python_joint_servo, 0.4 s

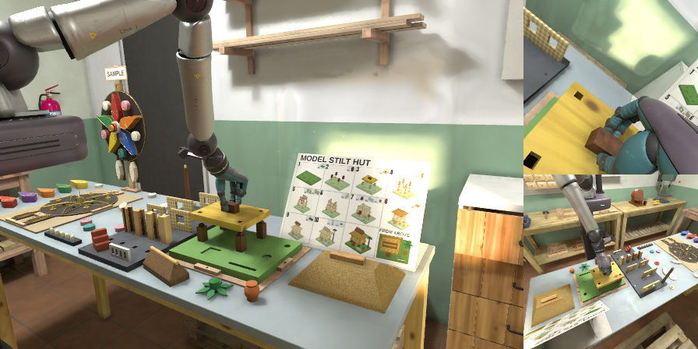R joints 34 71 26 100 15 -24 -48, 567 -73 118, 0 0 -100, 100 -2 0, 20, tips 15 29 124, 24 63 125, 7 63 126, -10 43 56, -22 42 51. Torso joints 967. Base. Camera -244 -718 455, 82 53 -23, 54 -84 -4
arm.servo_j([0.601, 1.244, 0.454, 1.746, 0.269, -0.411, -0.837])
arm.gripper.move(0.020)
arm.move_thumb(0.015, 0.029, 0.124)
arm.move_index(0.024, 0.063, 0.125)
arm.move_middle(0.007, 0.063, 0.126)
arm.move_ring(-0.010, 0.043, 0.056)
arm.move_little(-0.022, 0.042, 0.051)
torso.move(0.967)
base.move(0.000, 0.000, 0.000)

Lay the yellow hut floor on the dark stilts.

arm.servo_j([0.574, 1.266, 0.434, 1.734, 0.277, -0.438, -0.841])
arm.gripper.move(0.005)
arm.move_thumb(0.017, 0.050, 0.117)
arm.move_index(0.023, 0.054, 0.122)
arm.move_middle(0.006, 0.052, 0.121)
